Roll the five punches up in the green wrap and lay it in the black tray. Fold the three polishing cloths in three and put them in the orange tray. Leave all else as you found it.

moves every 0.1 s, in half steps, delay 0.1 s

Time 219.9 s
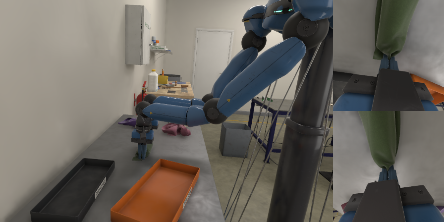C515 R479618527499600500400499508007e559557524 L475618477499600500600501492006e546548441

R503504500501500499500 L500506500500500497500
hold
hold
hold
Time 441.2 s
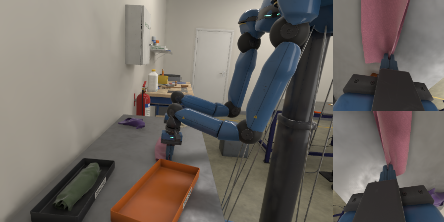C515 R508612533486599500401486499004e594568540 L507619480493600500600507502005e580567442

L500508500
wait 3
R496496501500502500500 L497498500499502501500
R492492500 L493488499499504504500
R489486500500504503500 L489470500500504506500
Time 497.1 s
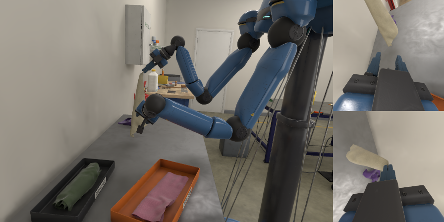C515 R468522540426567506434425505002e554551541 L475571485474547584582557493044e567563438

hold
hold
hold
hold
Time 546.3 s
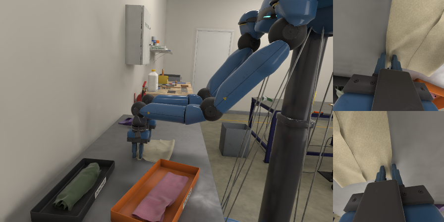C515 R476619532499600500400498510017e556552541 L470619481498600500599502490017e546550456

R504510501500500500497 L506508500500500500496
R506510500
R506508500500500500496 L504510499500500500497
R506510500
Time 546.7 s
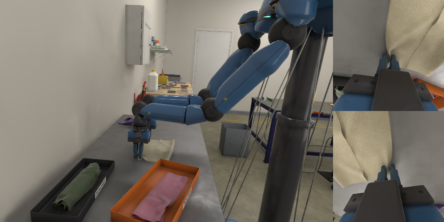C515 R476619532498600500400498510014e556553541 L470619481498600500599502490013e546551456

R504510501500500500495 L506510500500500500494
R506510500500500500495 L507510498500500500494
hold
hold
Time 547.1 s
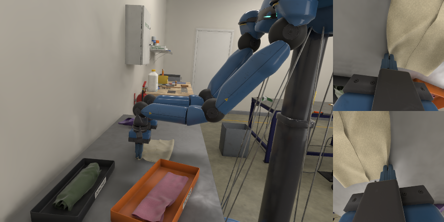C515 R477619532498600501401498510003e557553541 L471619481498600500599502490003e547551456

hold
hold
L503508500
hold
R503508500
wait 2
R504500501500502503500 L501498499501502501500
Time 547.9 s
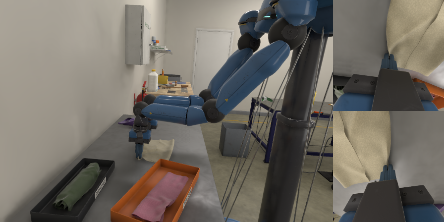C515 R477619532498600501400498510003e558554541 L471619481498600500599502490003e548552456

R508488500500502506500 L501488499500502506500
R510476498500500511500 L504474499502502510500
R513466498500500514500 L507464498502502513500
R520466500500500514500 L510466498503502514500
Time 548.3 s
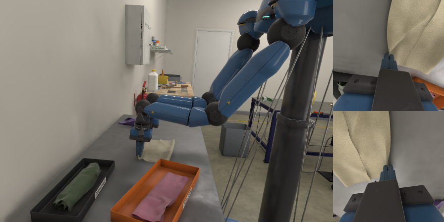C515 R479616532492600501401492510003e562557541 L472616481493600501599507488003e551554455

R521470498502500513500 L513470498503502514500
R524476498502502513500 L516476498502504513500
R525478497502502513500 L516480498500504514500
R528482497502502513500 L518484498500502514500
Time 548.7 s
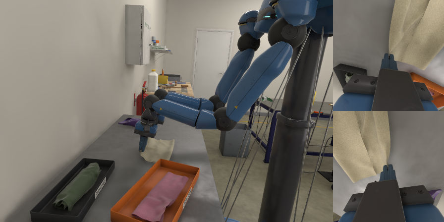C515 R484610532482598502402482511003e572561542 L475609480482598503597518486003e559559453

R530488498502502513500 L523488497502502513500
R530494498502502513500 L525494497502504513500
R530498498502502513500 L527498498502504513500
R530500498502502513500 L527500498503502511500
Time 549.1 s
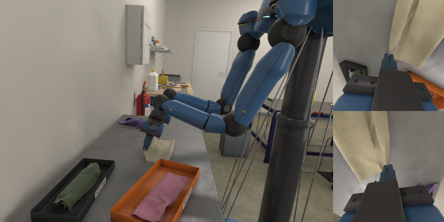C515 R490607531472596504405472512003e582565542 L480607480472596504595528484003e569563450

R530502498500502511500 L528502497503502511500
R528504497502500510500 L527504498502504510500
R527504498502500507500 L524504498500504508500
R524506498502502507500 L523506497502504507500
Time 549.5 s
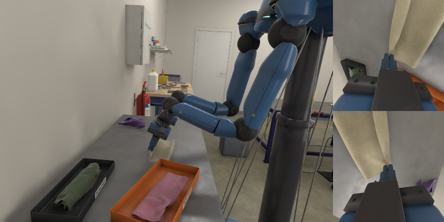C515 R497608530464593505408464513003e595568544 L486608479464593507591536482003e580567446

R521508498500502508500 L520508497502504507500
R518512498500502506500 L517512497502504507500
R518516498501502504500 L517516497
R518518498501502504500 L516518498501502504500
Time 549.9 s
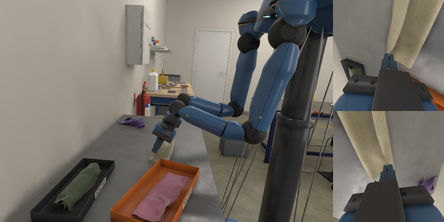C515 R501610530460591506410459514003e602568545 L490610478461592509589540480003e587568444

R517520500 L516518498
R517520500 L517520500
R518522498 L517522500
R514520497 L514520500
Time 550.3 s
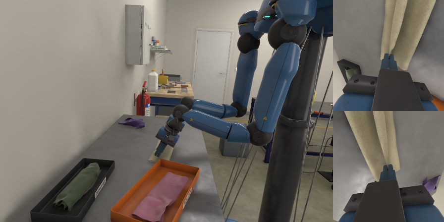C515 R505614530459591507410458514003e605569546 L493614478459591509589542480003e590568442

R510516498 L510516498
R506508500
R501502501 L503502500
hold
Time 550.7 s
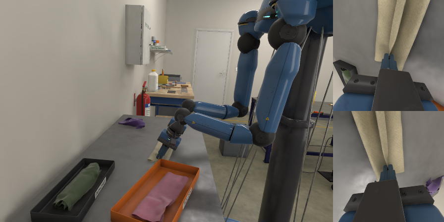C515 R507617529459591507410458514003e608569547 L495617478459591509589542480003e593568441

L500500500
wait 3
L497500500
hold
hold
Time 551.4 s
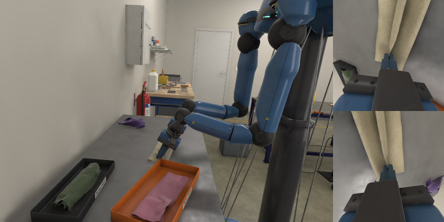C515 R507617530459591507410458514003e608569547 L495617478459591509589542480003e592568441

hold
R500498500499500499511 L501498499500502497511
R500498500498500493500 L503496500498502493500
R501498499498500487500 L501496501496500487500
R501498499497500483500 L501498501495500485500
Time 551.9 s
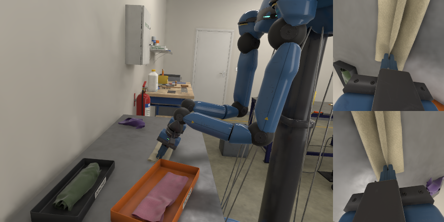C515 R507617530461592506409460515003e607569546 L495617478462592509590539479010e591568442

R501498499497500480500 L503498500497500480500
R504498499497500477500 L504498499495500476500
R510500498497500475500 L510500498492500473500
R517502497497498469500 L517500497492500470500
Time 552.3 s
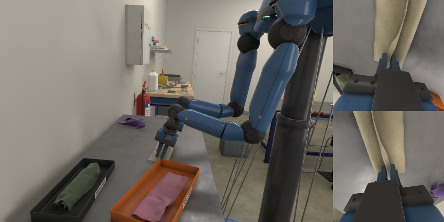C515 R507616529477597503404477515014e598568545 L496616478478597505595523478014e582567446

R523500497495498468500 L523500494494500469500
R525498497495500470500 L525498494494500469500
R527498498497500477500 L525498494495500476500
R525500497498500484500 L525498494495500485500
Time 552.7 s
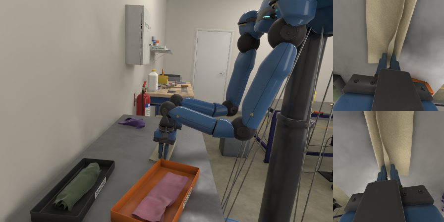C515 R512617528497600500401497515014e591567544 L500616477498600501597502477014e576565448

R524498495498500490500 L524498495497500492500
R520496497498500493520 L520496497500500494520
R513492498500500497500 L513492498500500500500
R504486499501500504500 L504486499501500504500
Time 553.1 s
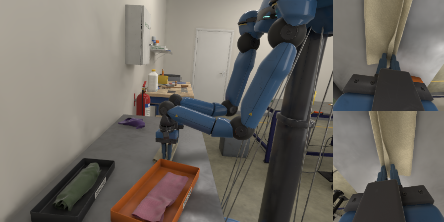C515 R517616528506600499401506515014e591567544 L505616476506600499597494477014e576565448

R500482500502500510500 L500482500502500507500
R499482501502500510500 L499484499502500510500
R496492501502500510500 L496492501503500511500
R490502502500500511500 L490502502503500511500
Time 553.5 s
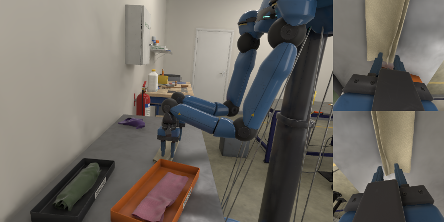C515 R517613528501600500401501515034e594568544 L505613475501600500597499477034e578566447

R487506502502500510500 L486506503502500510500
R487506502502500507500 L487506504502500507500
R493504502501500504500 L493504502
hold
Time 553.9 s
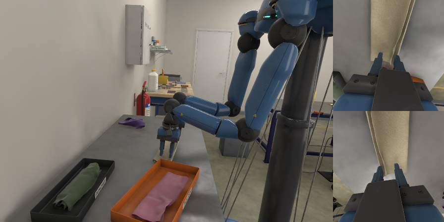C515 R515614528494600501401494515034e595568544 L503614476494600502597506477034e580566446

hold
hold
hold
R506504500499502499495 L506504500500498500497
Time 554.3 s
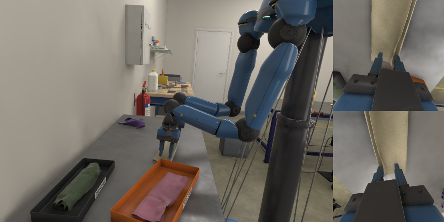C515 R514614528493600501401493515034e596568544 L503614476494600502597507477034e580567446

R510508498 L513508501500494500497
R516510498500502497500 L518510501499494499500
R518512498500502497500 L520512500499496499500
R516512498 L518512498
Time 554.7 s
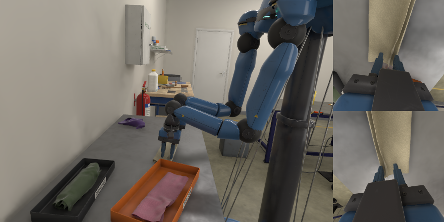C515 R517616528495600501402494517029e598568545 L506616476494600501598506481031e583567445

R513512498 L516512498
R508512500 L510512498
R503510500 L503510500
R500506500
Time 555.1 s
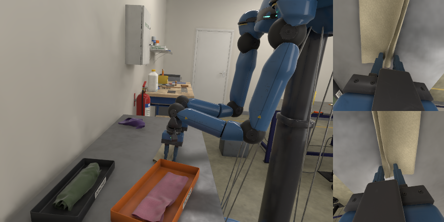C515 R519618528495600501402495517029e600568545 L509618476494600501598506481031e585567445

L500502500
R500500500500502500497
hold
hold
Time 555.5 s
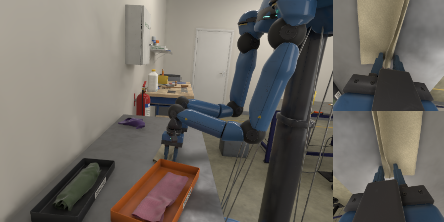C515 R519619528495600501402495517029e600568545 L508619476494600501598506481031e585567445

hold
hold
hold
R503492500500498500503
R503486500
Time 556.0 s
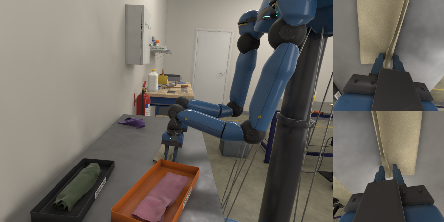C515 R519619528495600501402495518026e600568545 L508619476494600501598506481031e585567445

R506490500
R507496498
R507500498
R506502500
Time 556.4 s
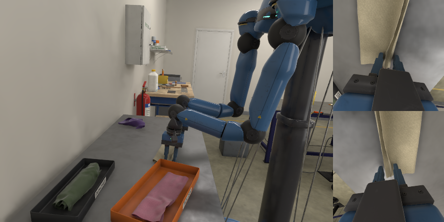C515 R520617528495600501402495517029e601568545 L508619476494600501598506481031e585567445

R503506500
R500510500
R500508500
hold
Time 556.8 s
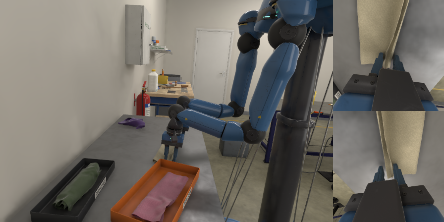C515 R521619528495600501402495517029e601568545 L508619476494600501598506481031e585567445

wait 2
R500502500 L500502500
L500504500
R500502500 L500506500
R500504500 L500508500
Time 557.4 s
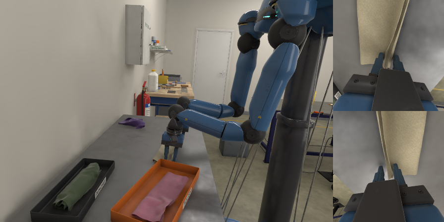C515 R521619528495600501402495517029e601568545 L508619476494600501598506481031e585567445

hold
R500504500500500500497 L500506500500500500497
R497504500 L499506501
R497506500 L496506501500500497493
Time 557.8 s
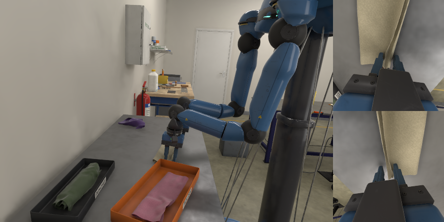C515 R521619528494600501402494517029e601568545 L508619476493600501598507481031e585567444

R496506501499500499494
R496504501499500499493 L497508500500500497496
R496506501 L496508501
R497506500501500499496 L496506501500500500496
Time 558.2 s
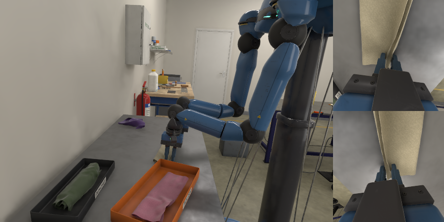C515 R520619528494600501402494517020e601568545 L508619476494600501598506481021e584567445

R496506501
R496508501499500499497 L496508499501500499495
L494508500
R497506500499500499497 L494508500499500499497
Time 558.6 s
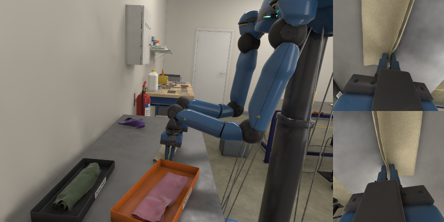C515 R519619528494600501402494517013e600568545 L507619476494600501598506481013e584567445

R494506500
R493506502501500499495 L496508501501500499495
R494506500501500499495 L496508501501500499495
R496506501 L496508499
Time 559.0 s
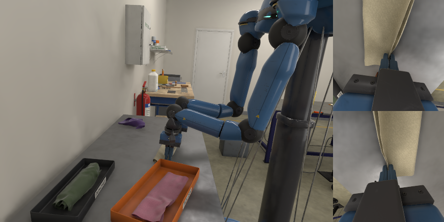C515 R519619528495600501402494517004e599568545 L506619477494600501598506481006e583567446

R496506501 L497508500
hold
L499508499499500499490
hold
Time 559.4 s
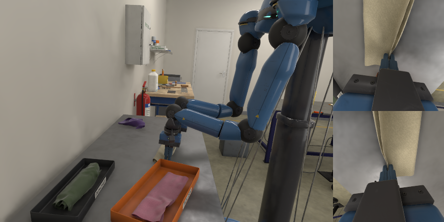C515 R518619528495600501402495517004e599568545 L505619477494600501598506481006e582567446

L500510500
hold
hold
R494494500499502504500 L497496500500502503500
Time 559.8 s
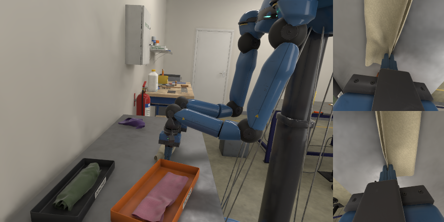C515 R518619528495600501402495517004e599568545 L505619477494600501598506481003e582567446

R489480500500504508500 L494482500502504507500
R483464500502506513500 L490468502503504511500
R480454500503506514500 L489456500503504514500
R480452503503504514500 L490452502503502514500
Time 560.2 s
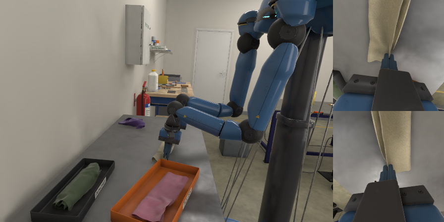C515 R515614528488599502403487520003e600568545 L503614477487599503597513479003e584567445

R480452506502500513500 L490452504503498511500
R480454509502498513500 L487454507502496510500
R480456512502496510500 L485456510502496510500
R485466510502496507500 L489466509503496508500
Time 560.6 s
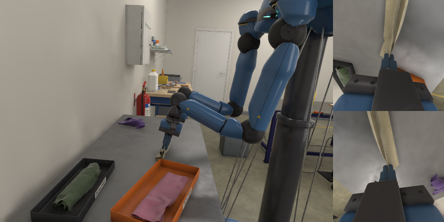C515 R511603530478597504405478520003e599568545 L501604478479598504596522481003e584567445

R489476506503498506500 L493476504502498507500
R496488501 L497488503
hold
L500500500
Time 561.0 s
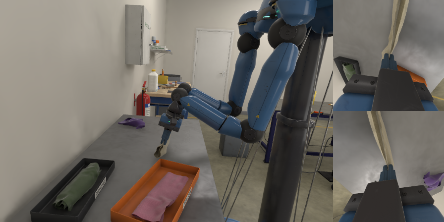C515 R509599531475597505405475518003e598568545 L500599479475597505595525482003e584567445

hold
hold
hold
hold
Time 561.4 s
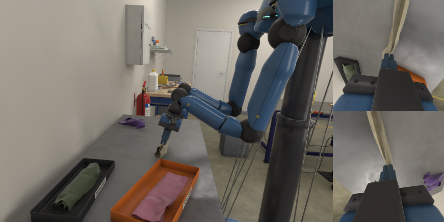C515 R509599531475597505405475518003e598568544 L499599479475597505595525482003e584567446

hold
hold
hold
hold
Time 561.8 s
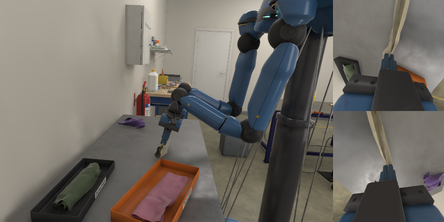C515 R509599531475597505405475518003e598568544 L500599479475597505595525482003e584567446

hold
hold
hold
hold
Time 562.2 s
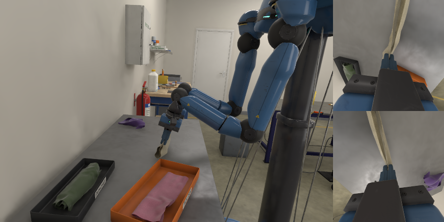C515 R509599531475597505405475518003e598568544 L500599479475597505595525482003e584567446

hold
hold
hold
hold
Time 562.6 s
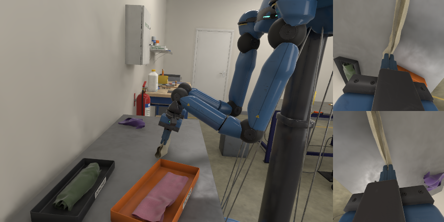C515 R509599531475597505405475518003e598568544 L500599479475597505595525482003e584567446

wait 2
R492486503500500503500 L493484502500500503500
R483470506500500506500 L483468506500500506500
R475454509500500508500 L475454509503500508500
R471446510502500510500 L469446509502500510500
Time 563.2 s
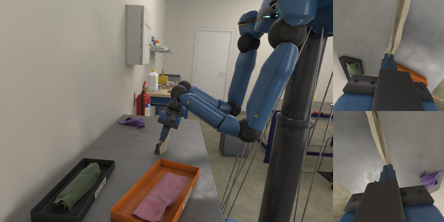C515 R507595531472596505406472518003e596568544 L497595480472596505594528482003e582567446

R475450509502500510500 L472450509502500510500
R480464506502500507500 L479462507502500507500
R490480504 L489478503
L497492500500500503500
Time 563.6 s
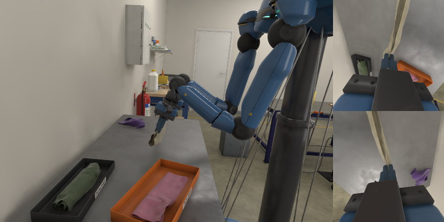C515 R502585533467594506408466518003e591567544 L492585482467594506593534483003e577566449

hold
hold
hold
B500501500
B500507500
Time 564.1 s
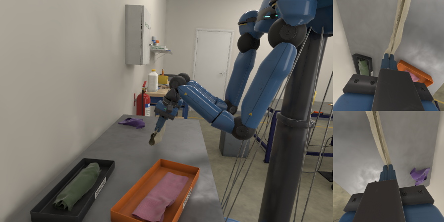C515 R502585533467594506408466518003e591567543 L492585481466594506592534482003e577566449

B500518500
B499531500
B499540500
B499547500
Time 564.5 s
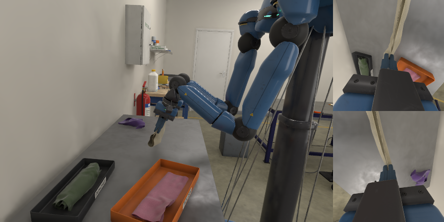C515 R501585528467594505408466518003e590567536 L491585476466594506592534482003e576566441

R500498492501500501500 B499551499
B499553499
B499551500
B499547500
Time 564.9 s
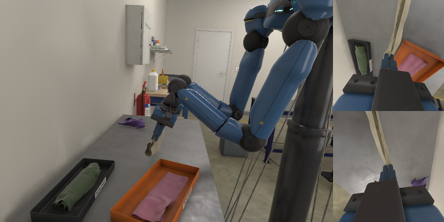C515 R500585504466594506408466518003e589567514 L490585452466594507592534482003e575566420

B499540500
B499532500
B499522500
B500510500
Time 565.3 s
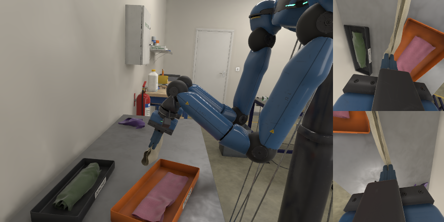C515 R499585486466594506408466517003e588567496 L489585434466594507592534482003e574566402

hold
hold
hold
hold
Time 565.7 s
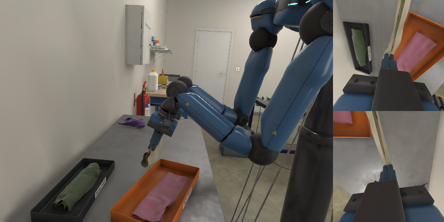C515 R498585484466594506408466518003e588567494 L488585432466594506592534482003e573566399

hold
hold
hold
hold
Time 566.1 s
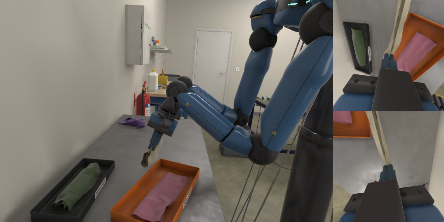C515 R498585483466594506408466518003e588567494 L488585432466594507592534482003e573566399

hold
hold
hold
R503498489500502500500 L500500489500502500500
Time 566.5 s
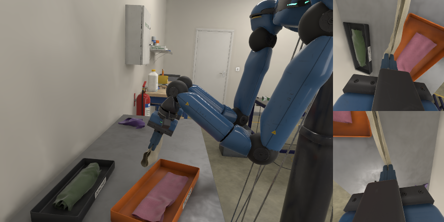C515 R498585484466594506408466518003e588567494 L488585432466594506592534482003e573566399

R505498477500504500500 L498500479500504500500
R508500460500506500500 L498498465500506500500
R510500449500508500500 L496498452500508500500
R512498439500510500500 L495498442500508500500
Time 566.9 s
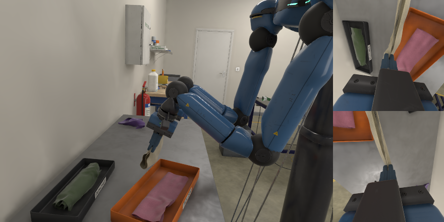C515 R499585479466594507408466520003e588567493 L488585428467594507592534480003e574566398

R511498433500510500500 L495500436499510501500
R511500433500510500500 L495500439499510501500
R512500439500508500500 L496500443500508500500
R509502442500508500500 L495502445500506500500
